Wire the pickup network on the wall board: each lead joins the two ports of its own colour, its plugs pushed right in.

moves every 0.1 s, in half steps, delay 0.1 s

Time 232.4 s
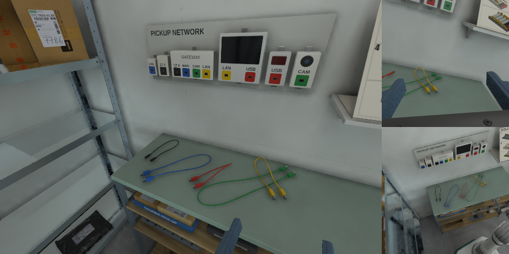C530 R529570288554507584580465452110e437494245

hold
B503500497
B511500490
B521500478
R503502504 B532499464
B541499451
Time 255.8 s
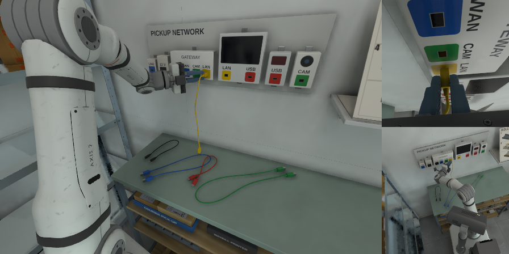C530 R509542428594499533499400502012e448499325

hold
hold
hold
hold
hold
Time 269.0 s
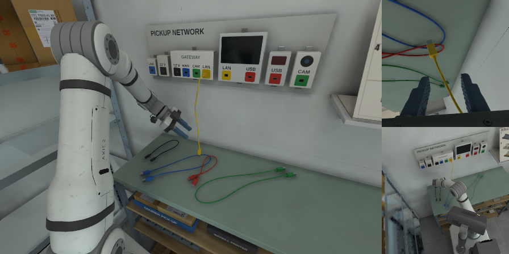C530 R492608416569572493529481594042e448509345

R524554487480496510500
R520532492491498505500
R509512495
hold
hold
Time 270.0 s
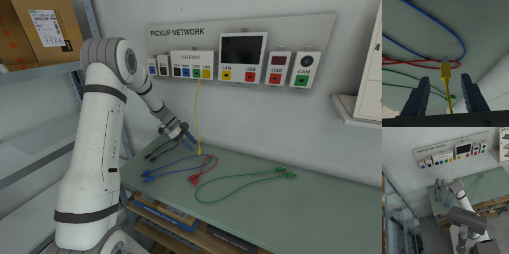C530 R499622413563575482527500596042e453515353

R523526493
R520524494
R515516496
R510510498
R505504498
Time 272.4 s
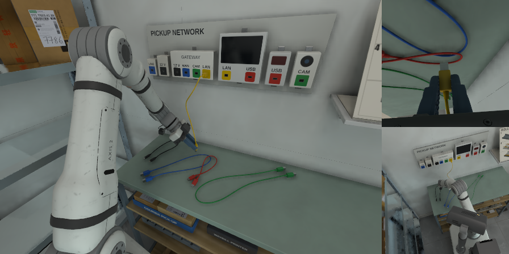C530 R499617409565576494526485596015e453508343

R469426490558496508500
R477426489559496511500
R482428487558498512500
R485426484558500517500
R488424483557500520500
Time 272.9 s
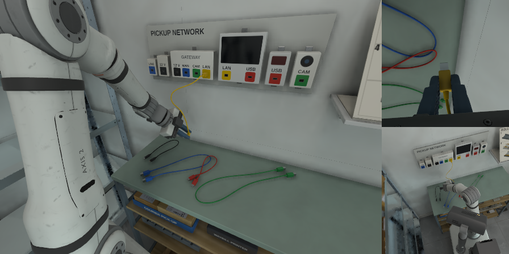C530 R492598406559573536526441577015e449496313

R493422483555502524500
R496422480553504528500
R500422482552506531500
R503422484550508535500
R510424485544512539500
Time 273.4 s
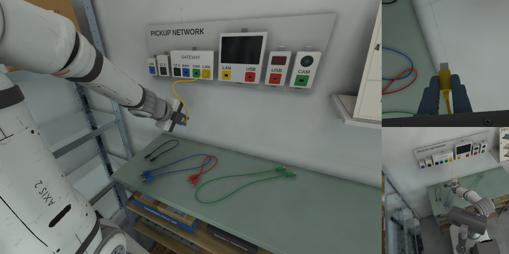C530 R490579401545559567544420541015e445493285

R513430486537512540500
R513446491525510532500
R512464497516508523500
R513474502512508517500
R513476500510508516500
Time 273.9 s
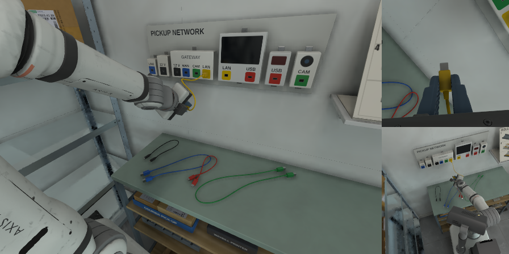C530 R493563399535551579569429515015e439495274

R511476496508508515500
R514472498508508520500e491502496
R527460499510514529500
R545448499512522541500
R559438502510530549500
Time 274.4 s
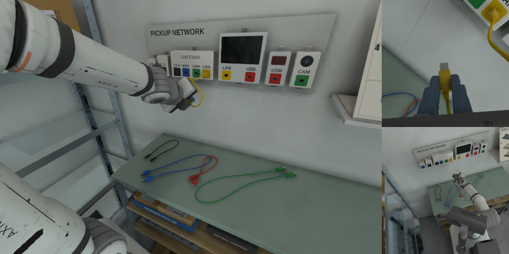C530 R497557399533550580580441504015e437495273

R564448506507532550500
R566454514504536548500
R568456519500538547500
R567464527497538543500
R562476536496536540500
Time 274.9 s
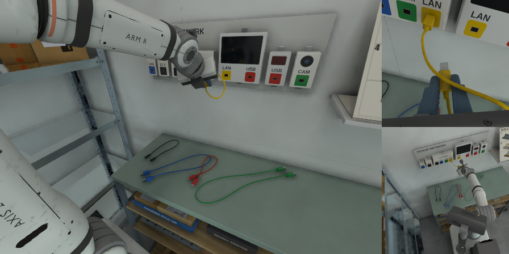C530 R513544401532560573595479475015e440494282

R554492541496530531500
R543506545497520521500
R528512538498510508500
R516512527
R505506513
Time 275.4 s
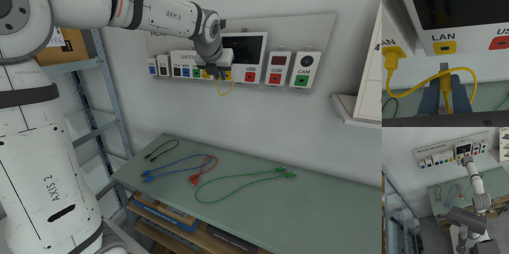C530 R526542411532571563589500455015e451493298

hold
R500500500
hold
hold
R505500504499500502500
R507502508
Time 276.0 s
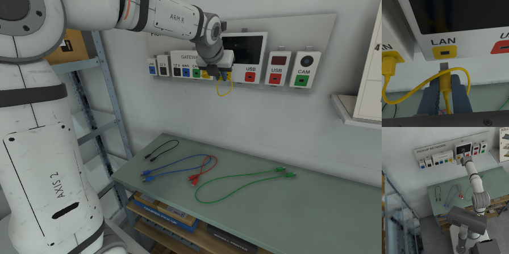C530 R526543413533570563589499455015e452494299

R510502511
R509500509
R506498510
R506500512
R508500515
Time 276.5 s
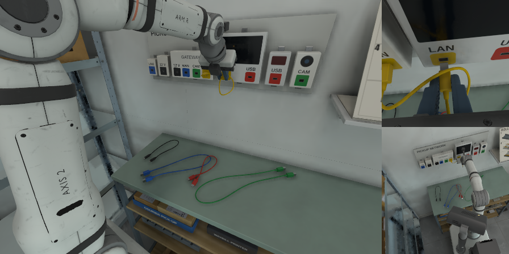C530 R528543415532571563589500455015e454494302

R509500518
R511500519500498500500
R512500521
R513500524
R511502523
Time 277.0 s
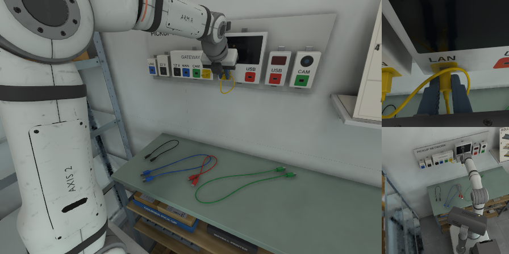C530 R530543418531572562590500456015e457495305

R514502527
R514502527
hold
R507502517
R506502512
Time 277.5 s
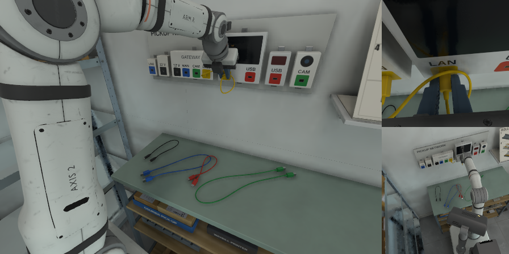C530 R530543419531572562590500456015e458495307

R504502506
R501502503
R499502497
hold
hold
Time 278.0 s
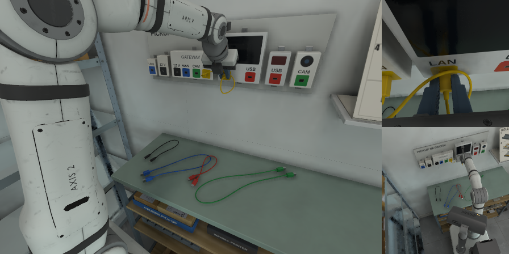C530 R530543419531571563590500456015e457495306

R499500497498502499515
hold
hold
hold
hold
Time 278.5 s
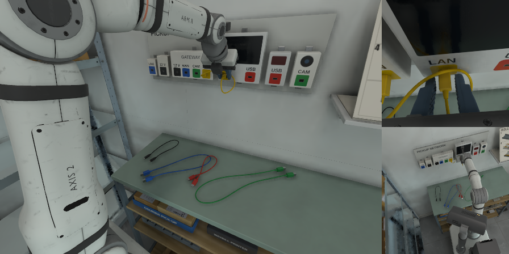C530 R530544419532571563589499455029e457495306

hold
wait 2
R496494494
R492484485
R483468470
R478458454500498500500
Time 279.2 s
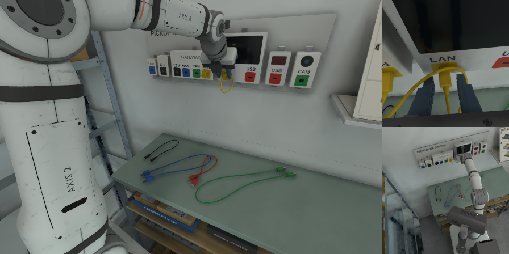C530 R529541417532571563589499455030e456495304

R469456434496494498500
R463464420492490498500
R453484404485480495500
R446502395477470491500
R438518393474460490500
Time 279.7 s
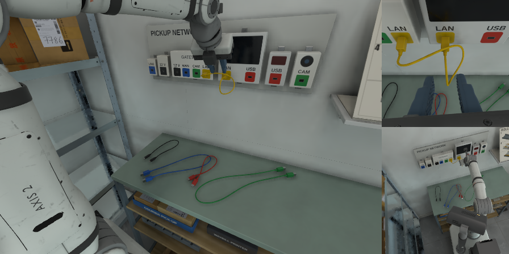C530 R520534398528575561593494465030e446493290

R433528399474454490500
R430538414475450488500
R430542424476446486500
R434546438477444487500
R440548449477442489517
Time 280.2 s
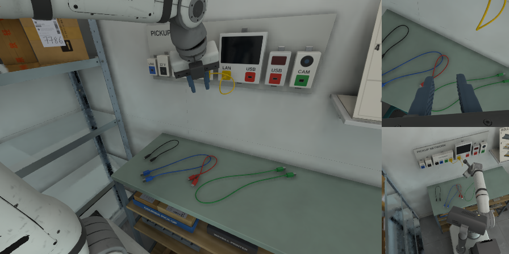C530 R503541374513584552597480509030e432495276

R446550461478444490500
R452550470479444488500
R456550477481444489500
R460552481481444489500
R464554487481444489500
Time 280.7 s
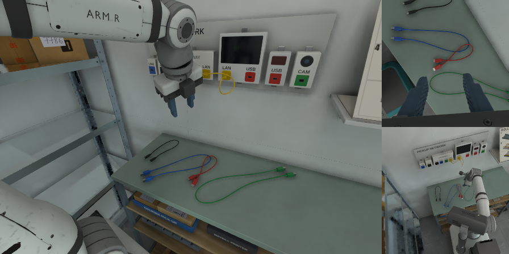C530 R490554365498592539578476558047e429496271

R467554491483442490500
R470554493482444491500
R476554495482444491500
R476556500482444491500
R478556500482444491500
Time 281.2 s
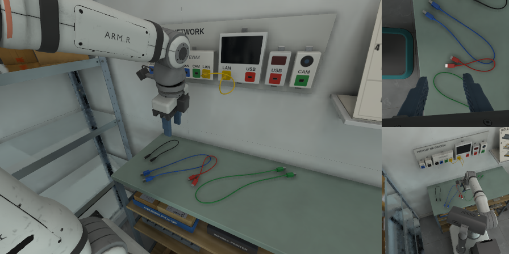C530 R482568363491597521537483591047e434495273

R479556501483444494500
R481554502482442496500
R483552503482444496500
R485550504482446496500
R488550503484446497500
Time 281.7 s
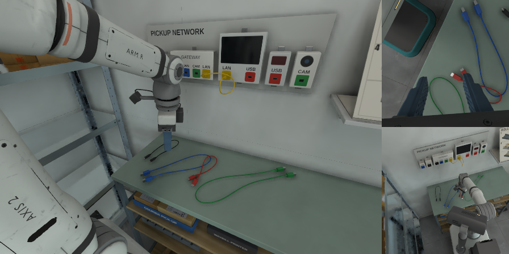C530 R477582363490600501487498599047e442493282

R489548504481444498500
R491548505480444499500
R494546508479444501500
R498544508481446502500
R500542509480446504500
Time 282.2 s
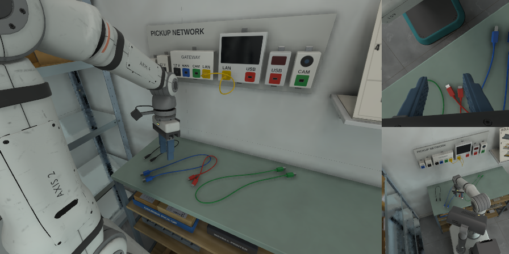C530 R475593365495598482445512583047e448493296

R506540512480446506500
R510540516477446507500
R516540518476448509500
R520538523475448510500
R528536525474450512500
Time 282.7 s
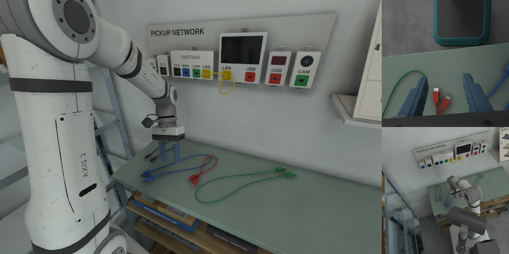C530 R477605368503592461410520540047e453496315

R535536530473450514500
R541538535470452517500
R550540539469452518500
R558546541469456518500
R561550536471462519500
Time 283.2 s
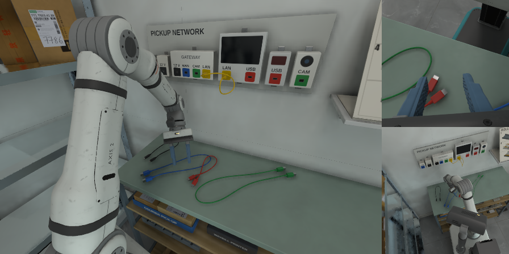C530 R487615377512580442401510493047e460507339

R549558519477472516500
R534560503486482511500
R517550493
R507534490
R502518492
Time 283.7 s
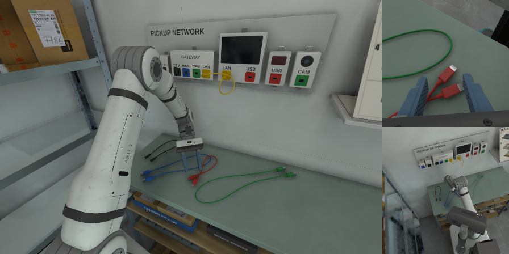C530 R496629380515572433403497475047e467520355

hold
hold
hold
R497504496504502495500
R497508492510502489500
R497514488511502485500
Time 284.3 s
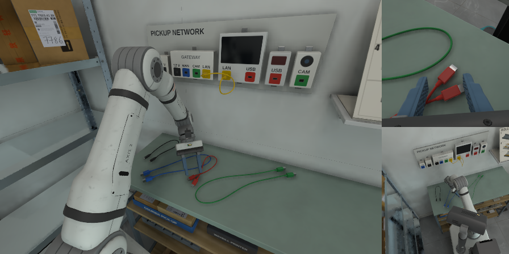C530 R496631379516574434403500476047e467520355

R499520484511502485500
R504524482509502491500
R507522481
R505516485
R502512490
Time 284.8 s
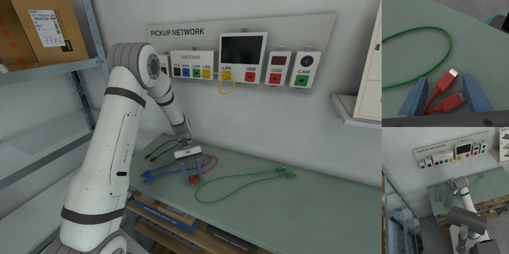C530 R497636374522576439403509477047e466518353

hold
R501502498
R501500498500500500460
R500500500500500500460
R500500500500500500460
R500500500500500500461
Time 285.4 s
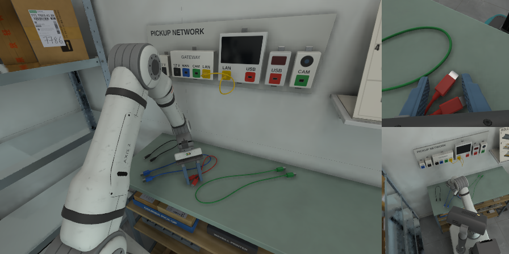C530 R497637374521576439403509477039e467518353

hold
hold
hold
hold
R500500500500500500510
R500500500500500500505
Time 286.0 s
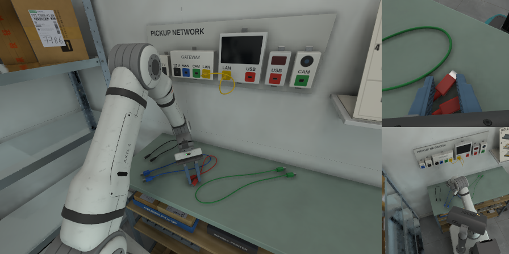C530 R497637374521576439403509477029e467518354

hold
hold
R500500500500508500500
R500500500501520503500
R500500500503530504500
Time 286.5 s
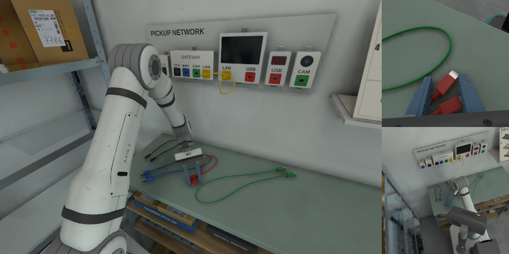C530 R497637374520576439403509479034e467519354

R500500500503536504500
R499498502502538505500
R499500502502540505500
R501498503503538504500
R499498502503536504500
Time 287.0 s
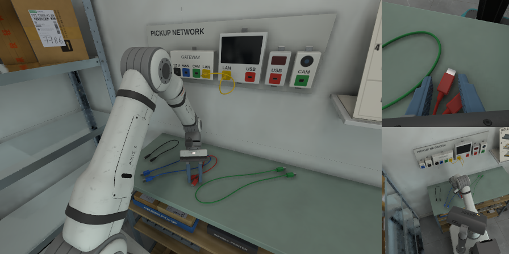C530 R497637374498578437401506510034e473521354

R499500502503528504500
hold
R500500500
hold
R500498500500500500466
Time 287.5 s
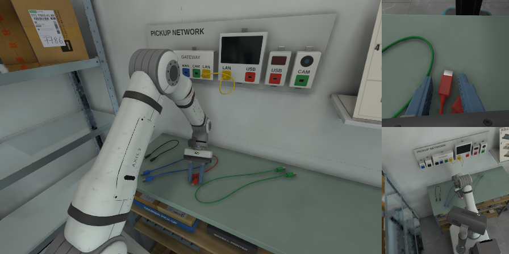C530 R497637374485579440404504529034e477521353

R500500500
hold
R500500500
hold
hold
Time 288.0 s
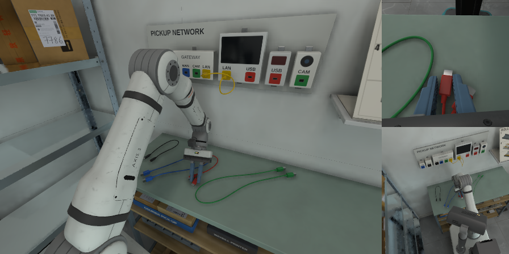C530 R497637374485579440404504529016e477521353

hold
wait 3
R500498500
R500496500
R500488500
R499480497500498500500
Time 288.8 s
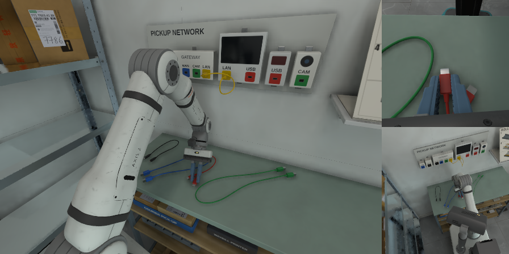C530 R497637374485579440404504529015e477521352

R500470496501494498500
R499464493500488496500
R500460487500480491500
R501458480500472487500
R505462476499462484500
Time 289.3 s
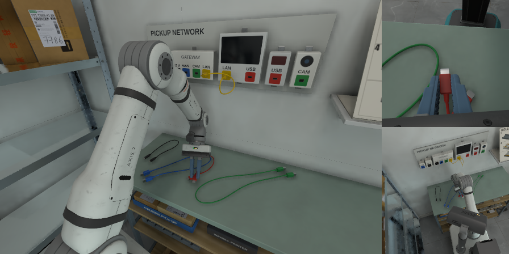C530 R497630373492579439402507521015e473516348

R510468474500454482500
R520470472501448480500
R529468472501444480500
R537466473500444482500
R542466478499444484500
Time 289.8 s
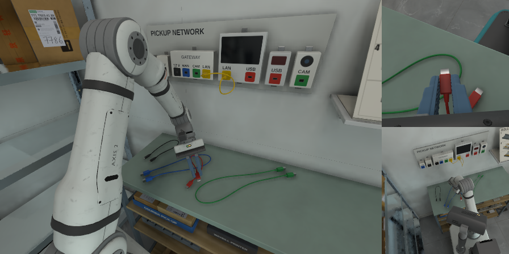C530 R501621366529578445404522481015e463506338

R547464480500444487500
R552462483500442487500
R557460487500442487500
R559458493500442487500
R557454501500442487500
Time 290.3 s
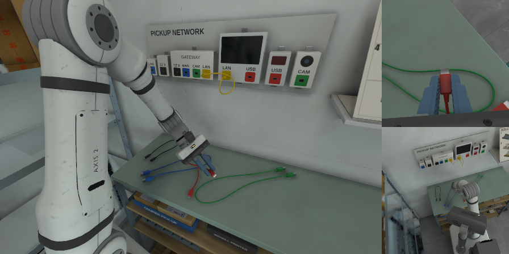C530 R512612362559573465426531441015e457499321

R556452507500442487500
R553450514500442487500
R551446522500442487500
R546442529500442487500
R542436533498444486500
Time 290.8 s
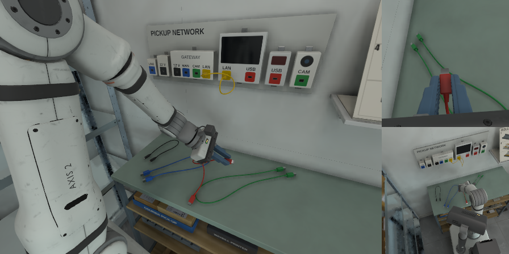C530 R528599365576565504473537411015e453494303

R537430538496444485500
R534424545497442483500
R530422548496444485500
R526420548493444486500
R523412549489444486500
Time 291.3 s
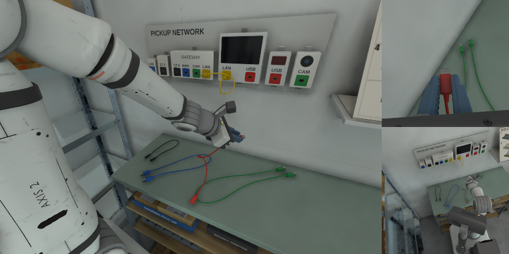C530 R538582375572557541524535409015e447493292

R519410549486444487500
R516404550484446488500
R513402551478446490500
R513406548474450490500
R511414547473454492500
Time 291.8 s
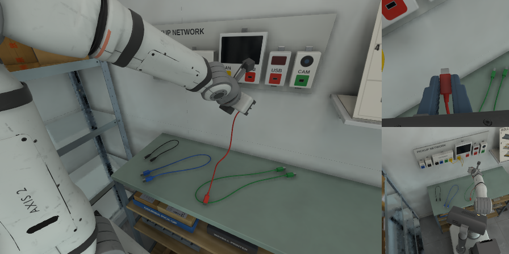C530 R543559388551557564568519429015e447493291

R509428546474460494500
R510444545476468495500
R512464541482478496500
R511482536487486498500
R509494528494492499500
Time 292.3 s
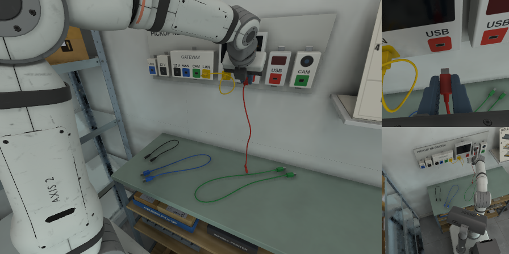C530 R546542399533569564588502452015e456494299

R508502521
R504504511
R502502505
hold
hold
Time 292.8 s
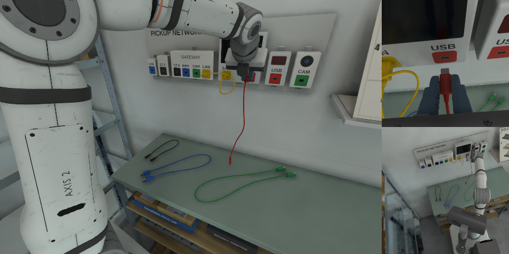C530 R548542404531571563589500455015e460495303

hold
hold
hold
hold
hold
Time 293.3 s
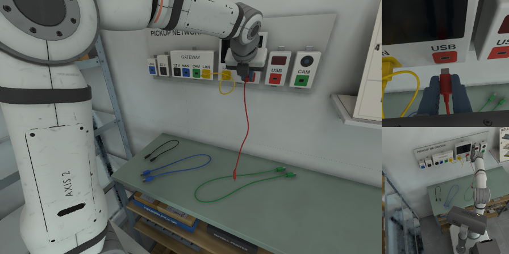C530 R548542404531571563589500455015e460495303

R503498504498500499500
R507498508496498500500
R508498511
R508500511497498501500
R506498510
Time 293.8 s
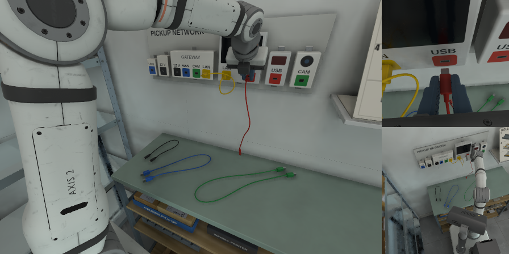C530 R548542405531572562590499456015e461495305

R506500512
R508500515
R509500518
R507498517
R509498518
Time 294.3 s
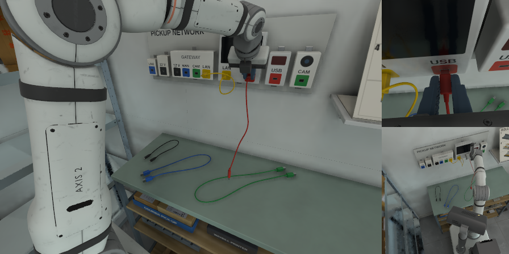C530 R550542408530573561590499457015e464496308

R510498520
R511500523
R511500523
R508500520
R509500518
